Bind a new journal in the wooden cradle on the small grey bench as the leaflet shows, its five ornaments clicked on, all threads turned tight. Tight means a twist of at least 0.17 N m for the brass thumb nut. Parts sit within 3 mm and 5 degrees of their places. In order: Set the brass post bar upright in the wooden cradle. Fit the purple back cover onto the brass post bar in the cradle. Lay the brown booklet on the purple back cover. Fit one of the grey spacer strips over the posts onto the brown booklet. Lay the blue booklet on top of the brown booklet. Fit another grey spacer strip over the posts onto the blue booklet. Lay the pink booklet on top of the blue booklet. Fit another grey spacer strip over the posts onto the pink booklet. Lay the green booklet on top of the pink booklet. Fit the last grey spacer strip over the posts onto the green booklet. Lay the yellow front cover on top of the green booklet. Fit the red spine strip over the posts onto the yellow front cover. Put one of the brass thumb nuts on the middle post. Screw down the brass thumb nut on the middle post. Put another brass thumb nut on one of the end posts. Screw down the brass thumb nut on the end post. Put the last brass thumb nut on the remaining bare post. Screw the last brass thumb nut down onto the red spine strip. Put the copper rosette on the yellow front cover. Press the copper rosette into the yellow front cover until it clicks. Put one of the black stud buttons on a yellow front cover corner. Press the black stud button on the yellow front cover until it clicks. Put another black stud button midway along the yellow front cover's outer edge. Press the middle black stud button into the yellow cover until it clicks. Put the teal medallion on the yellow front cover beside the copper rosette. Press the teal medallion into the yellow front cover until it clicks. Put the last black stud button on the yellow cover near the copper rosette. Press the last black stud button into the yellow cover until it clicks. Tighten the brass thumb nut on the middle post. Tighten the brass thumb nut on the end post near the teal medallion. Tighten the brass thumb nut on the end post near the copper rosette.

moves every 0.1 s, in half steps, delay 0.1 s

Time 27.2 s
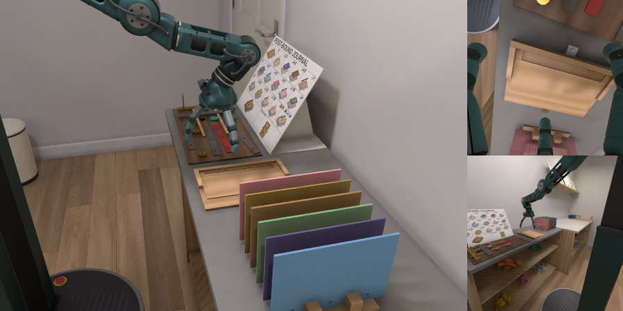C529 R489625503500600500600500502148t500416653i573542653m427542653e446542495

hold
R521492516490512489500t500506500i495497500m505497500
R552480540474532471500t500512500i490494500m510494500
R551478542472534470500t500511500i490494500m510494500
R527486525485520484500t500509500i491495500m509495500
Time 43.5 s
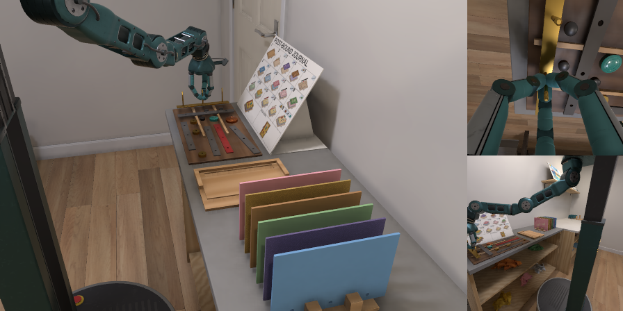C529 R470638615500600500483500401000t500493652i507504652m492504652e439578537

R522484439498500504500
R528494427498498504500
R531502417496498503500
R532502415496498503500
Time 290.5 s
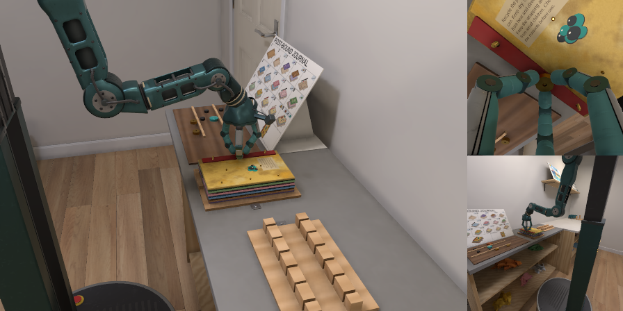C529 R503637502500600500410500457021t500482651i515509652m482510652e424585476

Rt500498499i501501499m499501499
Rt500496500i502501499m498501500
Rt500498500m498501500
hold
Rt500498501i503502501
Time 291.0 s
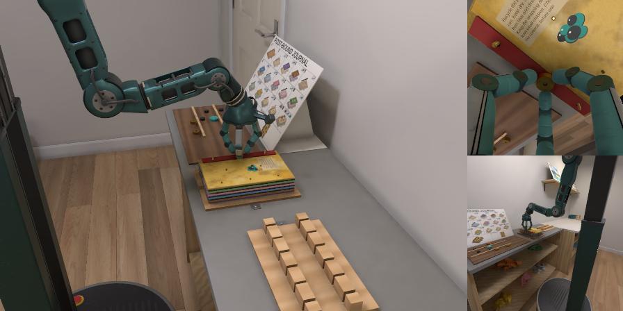C529 R503637502500600500410500457027t500479650i518510651m480512651e424585476

Rt500497502i504502502m498501501
Rt500496502
hold
Ri502501500
R500500500500494500500
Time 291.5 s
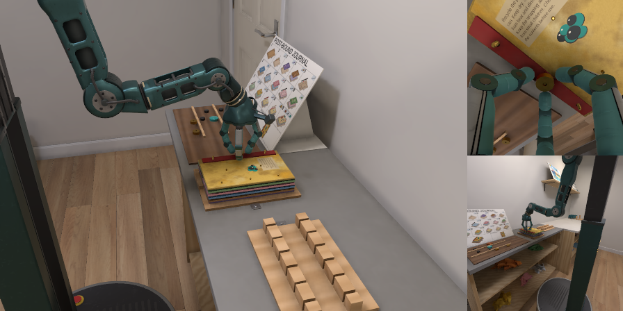C529 R503637502500600500410500457033t500475652i521512653m478512652e424585476

R498500499500456500500
R497500501500416500500t500501500i499499500m501499500
R500500500500390500500t500507500i493496500m506497500
R502500501500382500500t500505500i496498500m503498500
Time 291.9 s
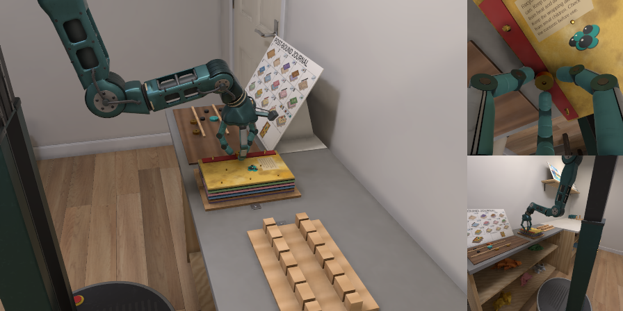C529 R502637502500600500433500426033t500475652i522513652m479512652e426585476

R504498502501416498500t500511496i487492494m514492494
R502498501501464498500t500499500i498499500m502499500
R500500500t500499500
R500498500500504500500t500511495i486492493m514492493
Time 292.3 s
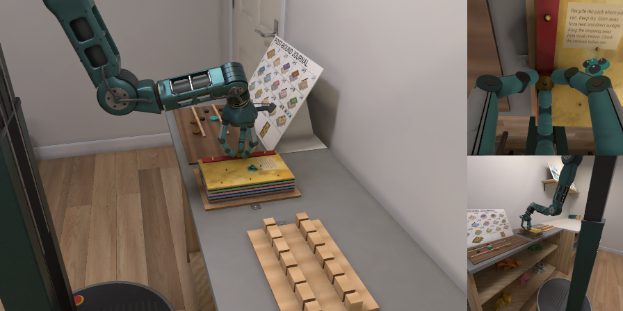C529 R503637502501600500475500403022t500480652i516509652m484510652e433583476

R500500500499540502500t500524487i472484480m528484480
R499502497499586502500t500529482i465480471m535480471
R498500499500610500500t500527483i467481472
R497498501501614498500i468482474
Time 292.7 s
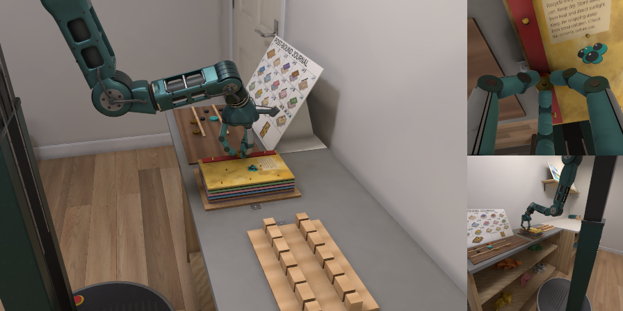C529 R503637502499600499441499419017t500483651i514508651m485509651e430584476

R499498502502588496500
R502498501500546496500i470483476m532481473
Rt500522486i471483476m530483475
hold
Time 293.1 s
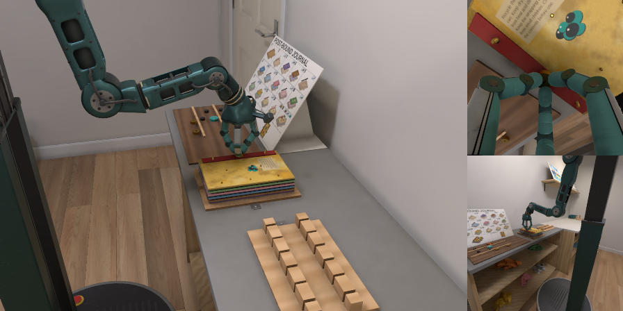C529 R502636502501600500410501457011t500487649i512507649m488507650e424585476

R504506500500502500500
hold
hold
R502502501500500500500
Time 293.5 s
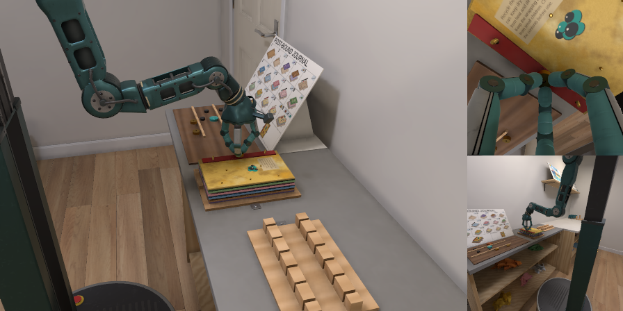C529 R502636502500600500409500458011t500487649i512507649m488507650e424585476

hold
hold
hold
R500500500500500500500
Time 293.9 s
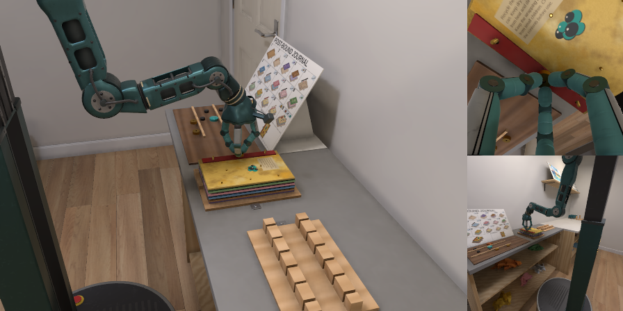C529 R502636502500600501409500458011t500487649i512507649m488507650e423585476

hold
hold
hold
R502504501
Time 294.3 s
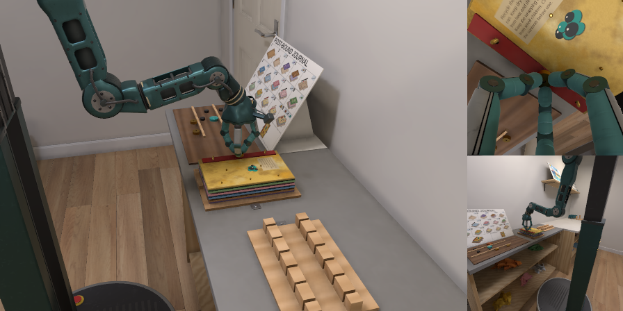C529 R502636502500600501409500458011t500487649i512507649m488507650e423585476

R504506502498500499500t500514492i480488485m520488485
Rt500498500i497498498m503498497
Rt500488503i509505502m491505502
Rt500486504i511507503m489506503
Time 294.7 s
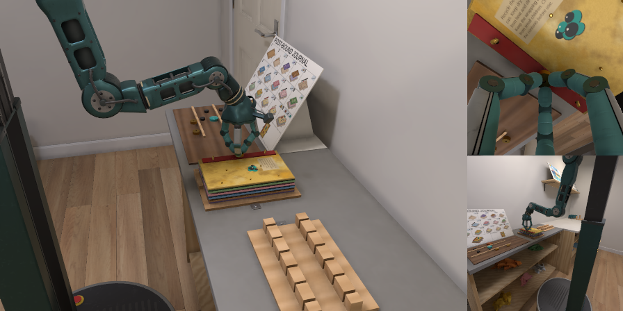C529 R502636502500600500409500457011t500487649i512507649m488507649e424585476

Rt500484505i513508504m487507504
Rt500493502i507504502m493504502
Rt500499500i502501500m498501500
R499498497500476500500t500502500i499499500m501499500
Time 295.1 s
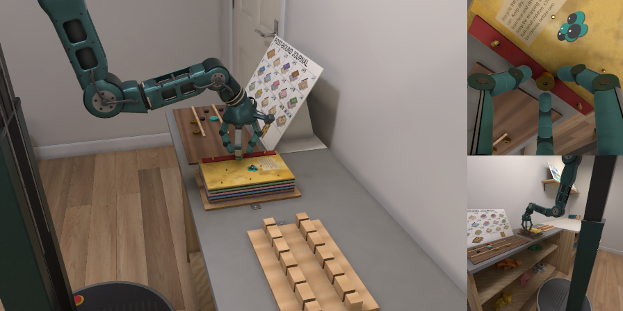C529 R503637502500600500409500458039t500472653i524514653m476514653e424585476

R500500496500436500500
R502502496500402500500t500504500i497498500m503498500
R503502499500386500500t500509500i493496500m508496500
R504500502500394500500t500505499i497498499m504498499
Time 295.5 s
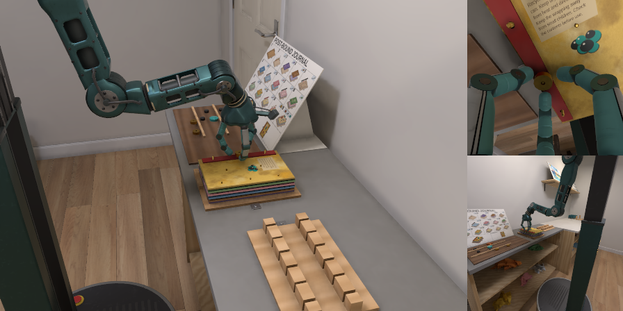C529 R503637502500600500441500420033t500475653i522513652m478513653e427585476

R502498501500436500500t500511496i487492494m513492494
Rt500520489i475486484m525486484
Rt500529482i466480474m535480473
R500498500500516500500t500526485i472484480m530483478
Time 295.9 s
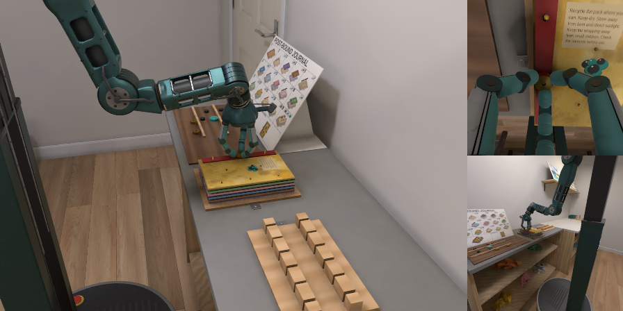C529 R503637502500600499476500403017t500481651i513508650m485508651e433583476

R500500500500558500500t500523487i477487484m526485482
R500504500500598500500t500526484i477486483m528484479
R499508502500614500500t500520489i475486481
R501508503500608500500t500520488i474485480m529483478
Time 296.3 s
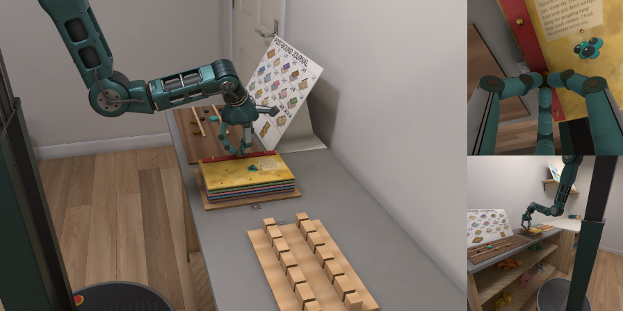C529 R503636502500600500435500424011t500487649i511506649m487507650e429584476

R504508502501572498500t500522487i474485479m529483478
R504510500501534498500t500522486i472484477m529483476
Rt500523485i471484476m530483475
hold
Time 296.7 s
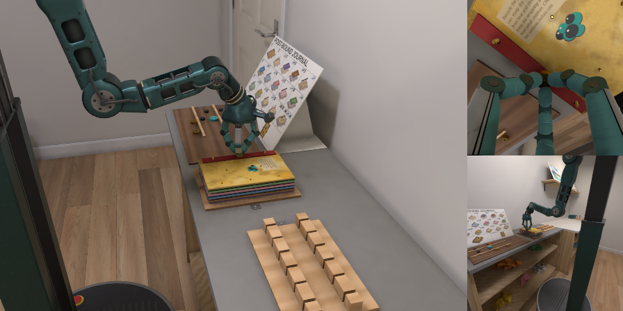C529 R503635502500600501410500456010t500487649i511506649m487507650e424585476

R504502502500500500500
hold
hold
hold
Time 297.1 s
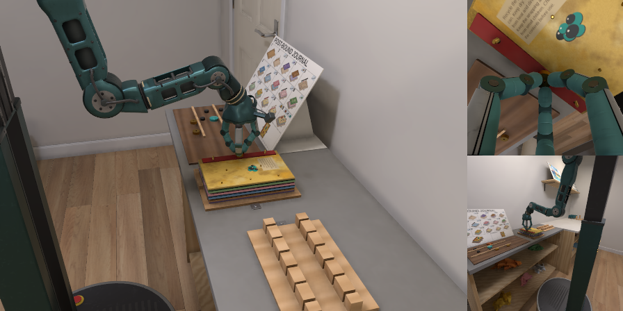C529 R503635502500600501410500455010t500487649i511506649m488507650e424585476

R500500500500500500500
hold
hold
hold
